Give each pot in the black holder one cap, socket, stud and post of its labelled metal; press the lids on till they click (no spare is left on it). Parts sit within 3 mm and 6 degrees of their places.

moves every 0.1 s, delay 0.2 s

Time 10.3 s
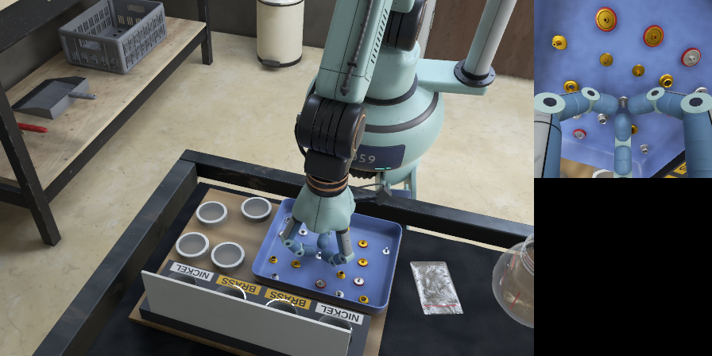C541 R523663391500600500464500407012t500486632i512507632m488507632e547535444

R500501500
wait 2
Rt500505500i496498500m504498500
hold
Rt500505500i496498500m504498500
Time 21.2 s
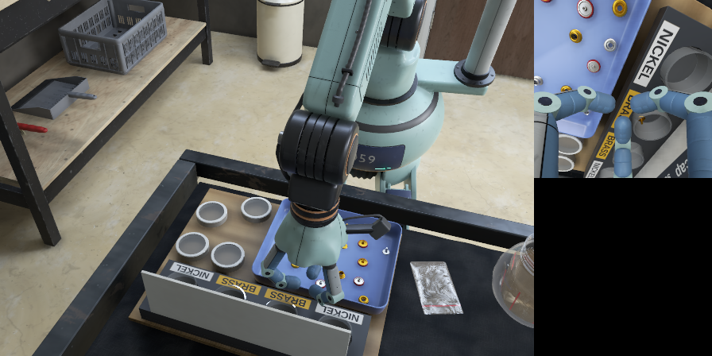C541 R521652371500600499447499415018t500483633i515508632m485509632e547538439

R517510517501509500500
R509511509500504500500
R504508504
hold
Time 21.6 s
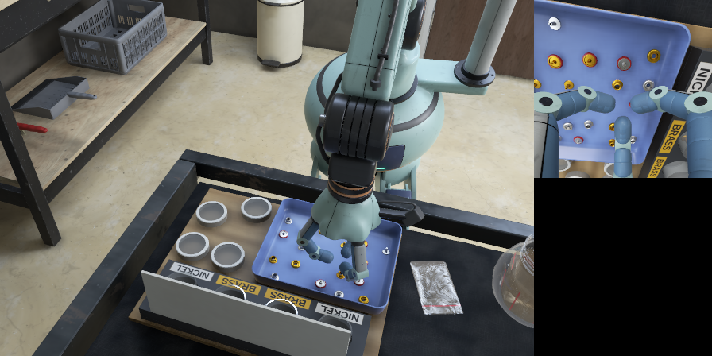C541 R531656380500600500433499426018t500483633i515508632m485509632e551535443

hold
hold
R500506500
R500512500
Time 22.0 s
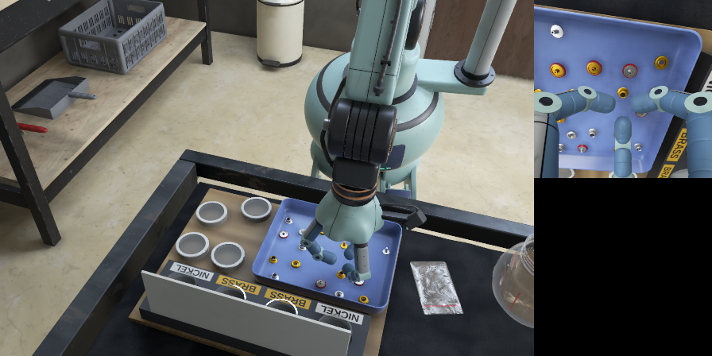C541 R531657381500600499433500426018t500483633i515508632m485509632e551535443

R500514500
R500514500
R500511500500501500500
R500507500
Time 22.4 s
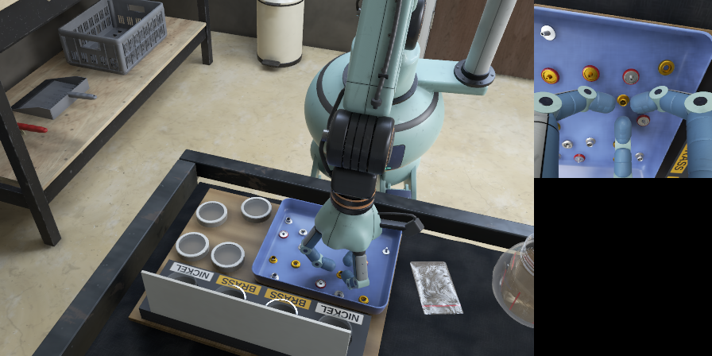C541 R531663381500600500433500426018t500483633i515508632m485509632e550537440

R500504500
hold
hold
Rt500505500i496498500m504498500
hold
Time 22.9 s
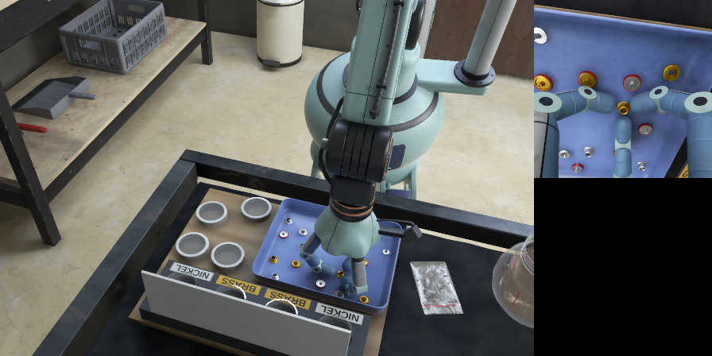C541 R531665381500600500432500427018t500483632i515508632m485509632e550538439

hold
Rt500504501i496498501m504498501
Ri496498501
Rt500499501i499499501m501499501
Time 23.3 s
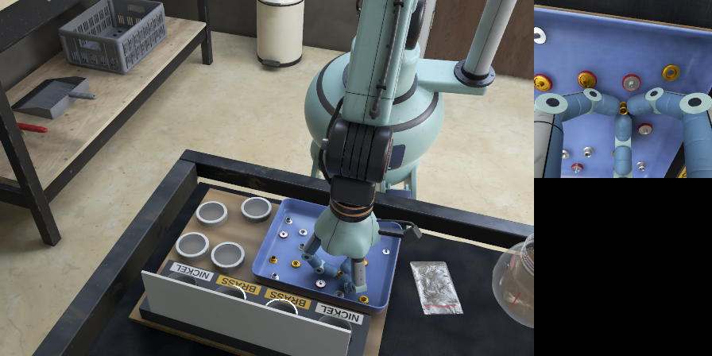C541 R531665381500600500432500427008t500489632i511506632m489506632e550538439

Rt500501499i498499498m502499498
Rt500502497i496498496m504498496
hold
hold
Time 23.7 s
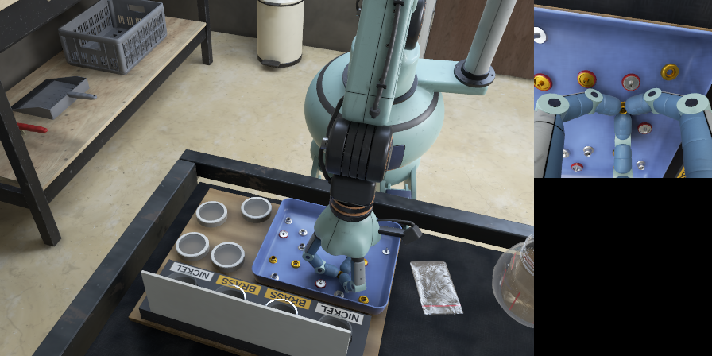C541 R531665381500600499432500427007t500489632i510506632m490506632e550538439

hold
R499494500500499500500
R498487499500498500500
R494480495500496500500
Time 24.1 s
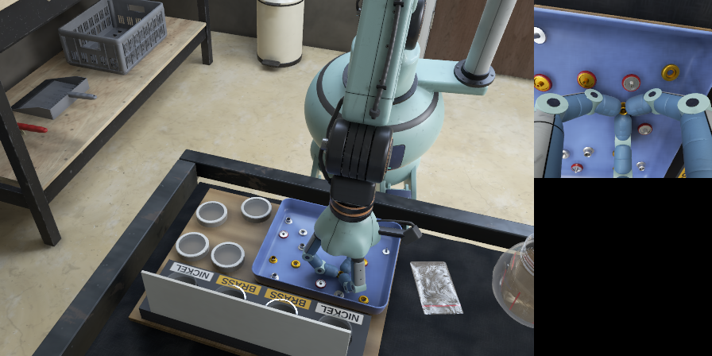C541 R531664381500600500433500426007t500489632i510506632m490506632e550538439

R488477489501492500500
R478479478500487500500
R470486470500484500500
R466493468500484500500
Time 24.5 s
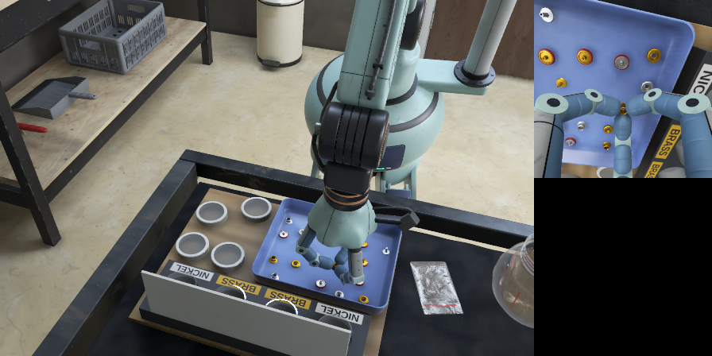C541 R526655376500600500442500419007t500489632i510506632m490506632e548537440

R467498469500485500500
R473501474500488501500
R478502478499491501500
R484503484499494500500
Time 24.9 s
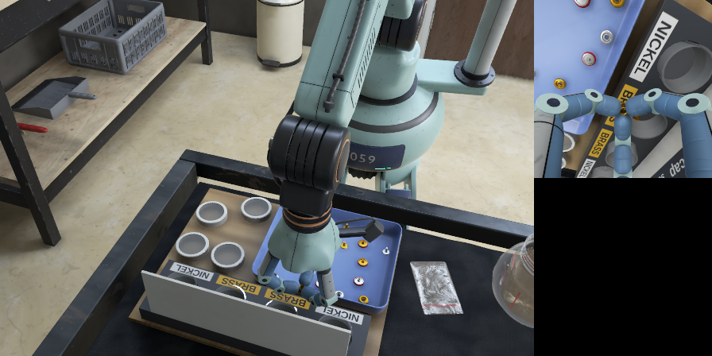C541 R512653363500600501461501408007t500489632i510506632m490506632e542547432

R490504490
R495503495
hold
hold
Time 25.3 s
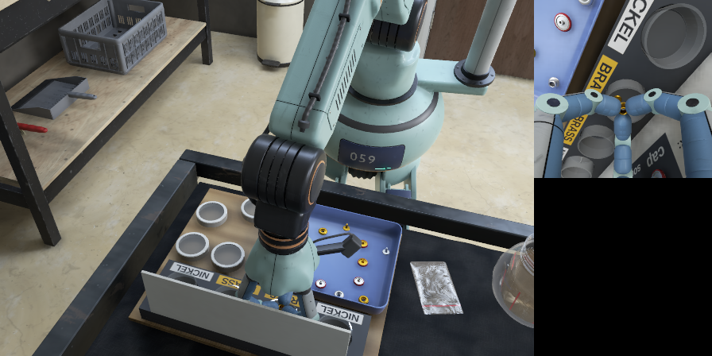C541 R507654357501600500467500406007t500489632i510506632m490506632e539552429

hold
Rt500501499i498499499m502499499
R500499500t500499500i499500500m501500500
Rt500498500i502501500m498501500
R501498501t500497500i503502500m497502500
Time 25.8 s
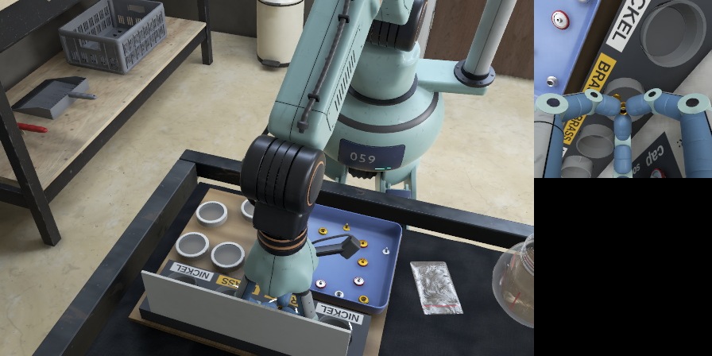C541 R507654358500600500466500406007t500488632i510506632m489506632e539552429

R507498505
R515497509500501500500t500498500
R524497515500503500500
R532498521500506500500i501500500
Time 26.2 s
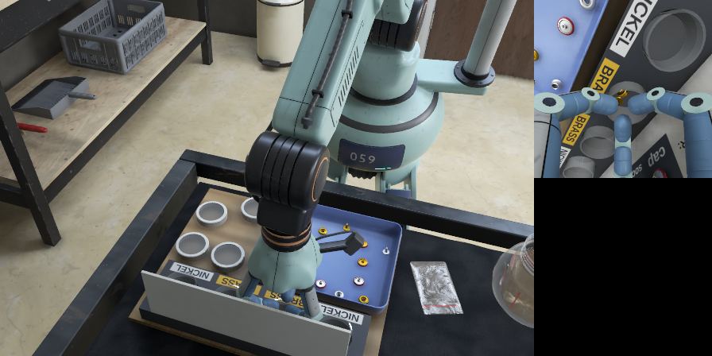C541 R510653360500600500466500406014t500485632i513508632m487508632e540549430

R539499526500508500500
R543501528501509500500t500499501
R540502526501508500500
R534504522500507500500
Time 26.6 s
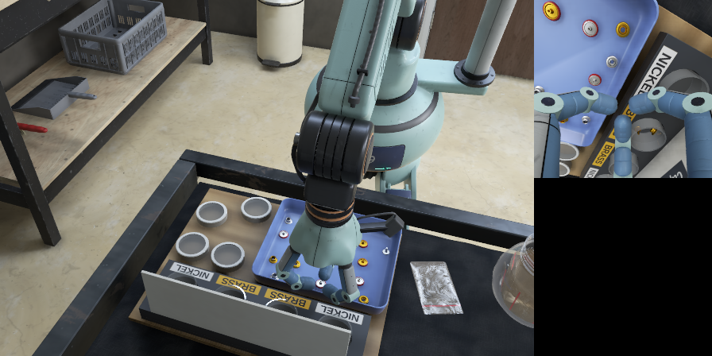C541 R526653370500600500456500410015t500485632i514508632m487508632e549539438

R524506515500504499500
R515508509501502499500
R506506504
hold
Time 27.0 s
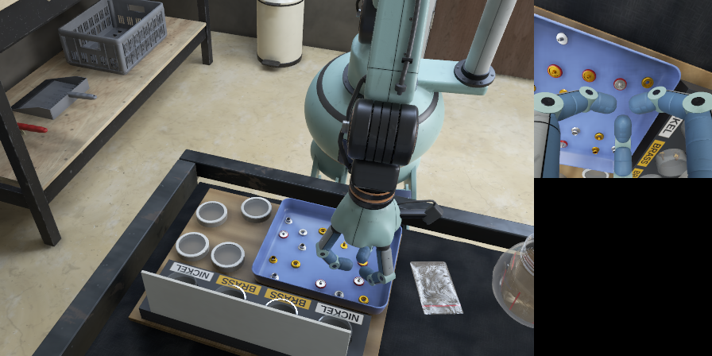C541 R537655377500600500449500414015t500484633i514508632m487508632e553535442

R500500500
hold
R500501500
R500506500
R500511500
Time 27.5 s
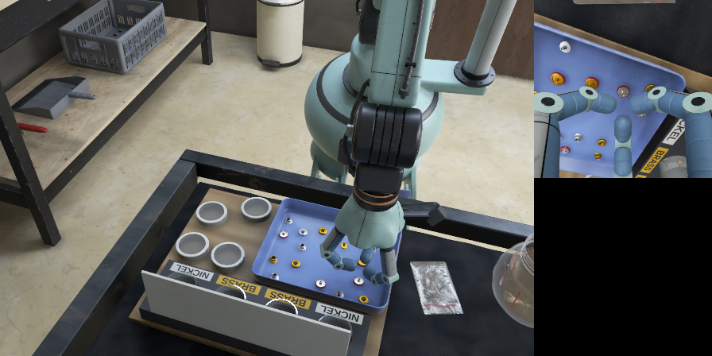C541 R538656378500600500449500414015t500484633i514508632m487508632e553535441

R500513500
R499513500
R499511500
R500508499
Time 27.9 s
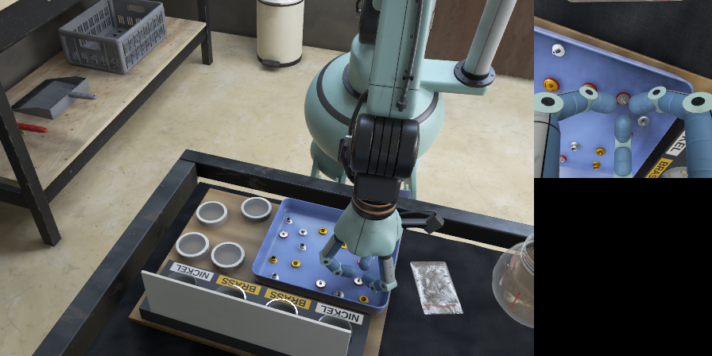C541 R538661378500600500449500414015t500484633i514508632m487508632e552538439

hold
R500501500
hold
hold
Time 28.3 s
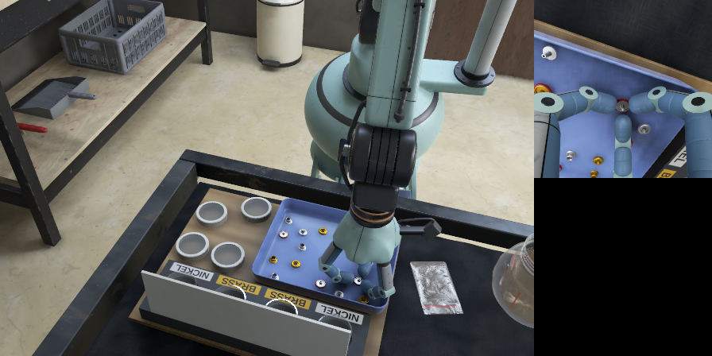C541 R538664378500600500449500414015t500484633i514508632m487508632e552539438

Rt500505500i496498501m504498501
hold
Rt500505500i496498500m504498500
Rt500501499i498499499m501499499
Rt500505496i492495494m508495494
